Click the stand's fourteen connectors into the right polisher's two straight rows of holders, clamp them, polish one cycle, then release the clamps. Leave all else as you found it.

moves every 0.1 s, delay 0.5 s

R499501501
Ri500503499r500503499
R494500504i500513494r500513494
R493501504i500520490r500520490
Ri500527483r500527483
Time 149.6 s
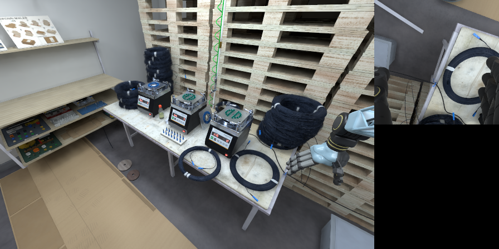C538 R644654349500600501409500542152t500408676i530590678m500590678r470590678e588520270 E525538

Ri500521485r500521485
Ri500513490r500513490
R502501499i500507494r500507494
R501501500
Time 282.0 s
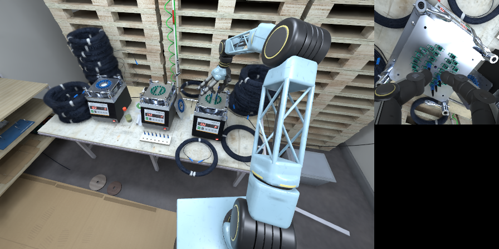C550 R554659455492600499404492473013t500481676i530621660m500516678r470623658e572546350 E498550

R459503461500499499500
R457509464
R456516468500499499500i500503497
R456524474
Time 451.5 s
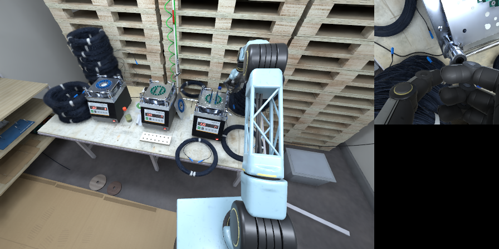C550 R592675480503599513423494563000t500500676i530514632m500514632r470514632e565565365 E498550

R475501499498500500500
R480501494497501501500
R484501492497500501500
R489501494497500501500
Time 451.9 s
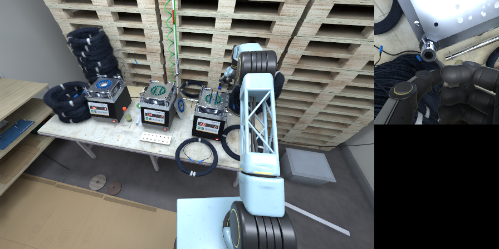C550 R584674487503599513423494563000t500500676i530514632m500514632r470514632e562572370 E498550

R494500497
hold
hold
hold
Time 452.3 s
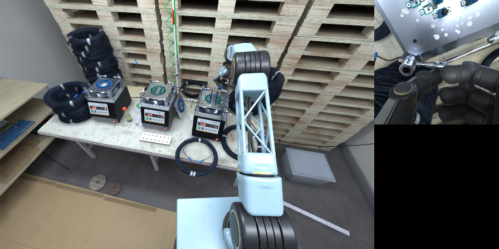C550 R574675487503599510423496564000t500500676i530514632m500514632r470514632e557573370 E498550

hold
R503493500500496500500
R507483499500491500500
R513473493499487500500
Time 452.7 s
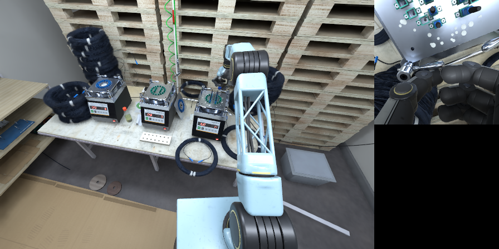C550 R572674486502600508423497564000t500500676i530514632m500514632r470514632e556573370 E498550

R517472484498485500500
R521481471498483500500
R524491461498482500500
R523499454498481500500
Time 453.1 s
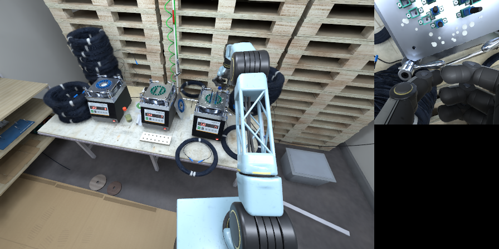C550 R573673485502600508421497561000t500500676i530514632m500514632r470514632e556572370 E498550

R520502453498481500500e512464472
R513505451497480500500
R506506450497480499500
R499508450497481499500
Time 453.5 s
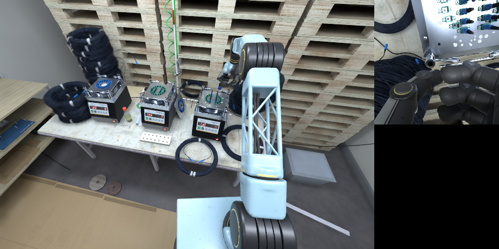C550 R580663477501600506409498542000t500500676i530514632m500514632r470514632e561564365 E498550

R493510450497483500500
R489512451497484500500
R488513453498486500500
R488515458498489500500
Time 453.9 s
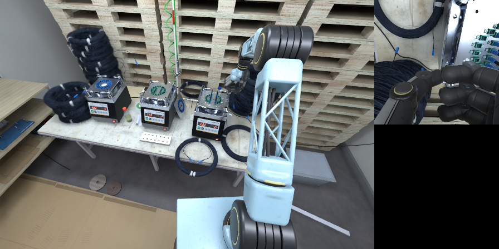C550 R586664461500600505402499520000t500500676i530514632m500514632r470514632e567549353 E498550

R489516465498492500500
R492515477
R495512485
R493506487
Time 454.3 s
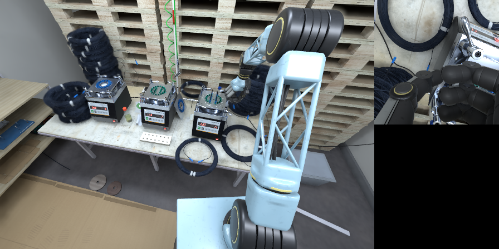C550 R584668438500600501400500492000t500500676i530514632m500514632r470514632e568538342 E498550

R490503485500500500500
R484501484
R480501485
R475501490
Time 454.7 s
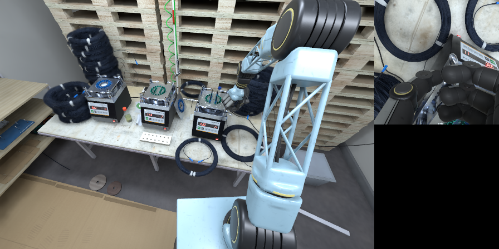C550 R580674426500600500402500482000t500500676i530514632m500514632r470514632e568533336 E498550

R472501494
R471501501
R471501507e484501503
R476501512
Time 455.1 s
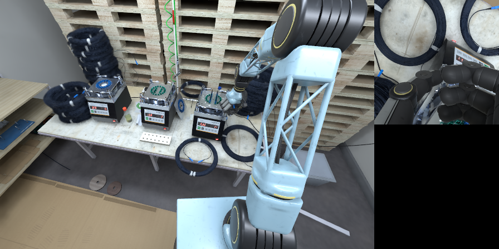C550 R575675420500600500402500482000t500500676i530514632m500514632r470514632e566530334 E498550

R481501515
R488501516
R492501514
R495501509
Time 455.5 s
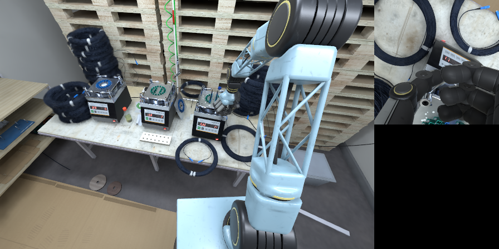C550 R564674419500600500402500482000t500500676i530514632m500514632r470514632e561529332 E498550

hold
hold
hold
R499494495500501500500
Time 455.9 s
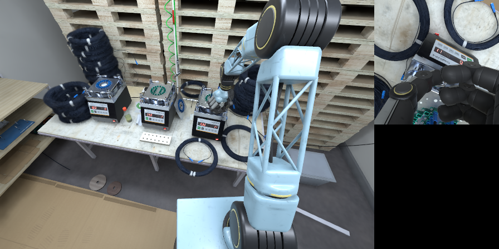C550 R558674424500600500402500482000t500500676i530514632m500514632r470514632e557531336 E498550

R497485490500503500500
R493475481500505500500
R490470473500507500500
R484470464500508500500
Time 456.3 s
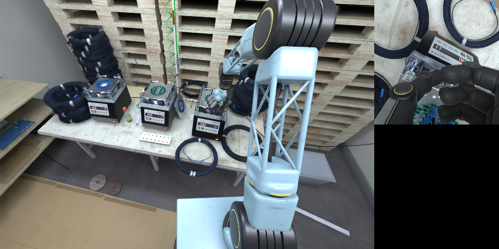C550 R556674426500600500402500482000t500500676i530514632m500514632r470514632e556532337 E498550

R480472457500509500500
R476476453499508500500
R476478453499508500500
R478481457499508500500
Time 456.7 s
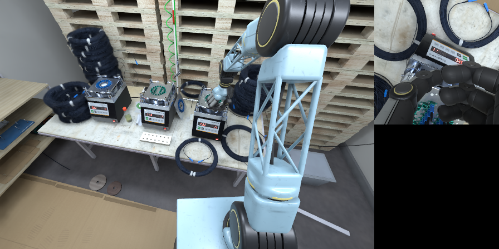C550 R554667421500600500401500487000t500500676i530514632m500514632r470514632e556528332 E498550

R481483461499507500500
R484488470499505500500
R489492479
R494496490498501501500
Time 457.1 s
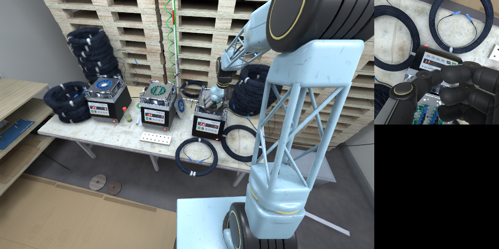C550 R546656404500600501400500499000t500500676i530514632m500514632r470514632e552518314 E498550

R498499497
hold
R500502500500500500500
R500501500
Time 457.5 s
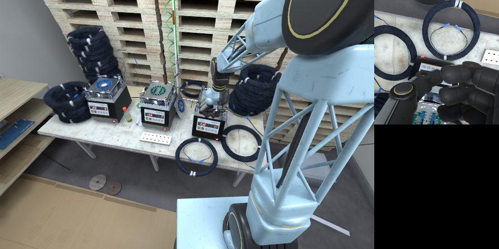C550 R539649390500600501400500508000t500500676i530514632m500514632r470514632e549511298 E498550

hold
Rt500495502i500501505m500501505r500501505
Rt500473509i500512526m500511526r500512526
Rt500447510i500540544m500540544r500540544
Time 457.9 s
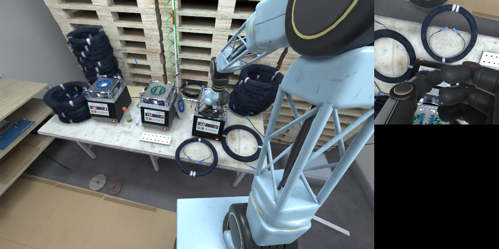C550 R538649388500600500400500508000t500500676i530514632m500514632r470514632e549510296 E498550

Rt500431503i500560538m500560538r500560538
Rt500435494i500560517m500560517r500560517
Rt500453489i500536501m500536501
Ri500516497m500516497r500516497
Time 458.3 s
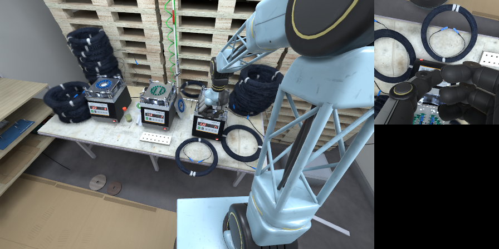C550 R538649388500600500400500508000t500497677i530515637m500515637r470515636e549510296 E498550

Rr500505499
Rt500495498
hold
hold
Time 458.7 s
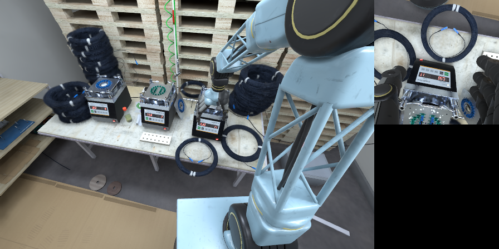C550 R538649388500600500400500508133t500425683i530582680m500582680r470582680e549510296 E498550

hold
hold
hold
hold
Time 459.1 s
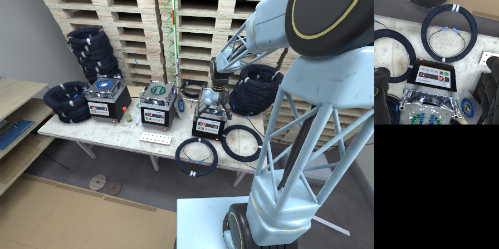C550 R538649388500600500400500508152t500408676i530590678m500590678r470591678e549510296 E498550

hold
hold
hold
hold
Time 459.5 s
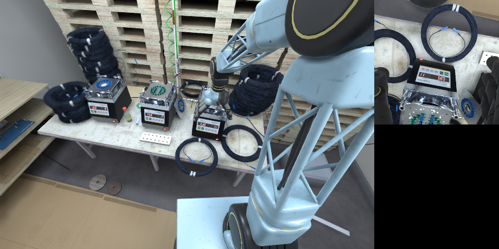C550 R538649388500600500400500508152t500407676i530590678m500590678r470591678e549510296 E498550

hold
hold
hold
hold
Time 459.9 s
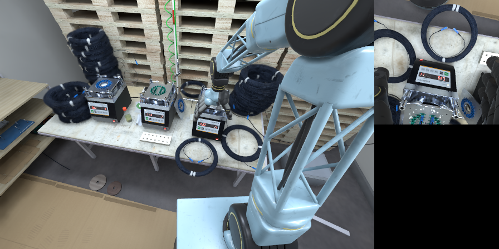C550 R538649388500600500400500508152t500407676i530590678m500590678r470591678e549510296 E498550

done
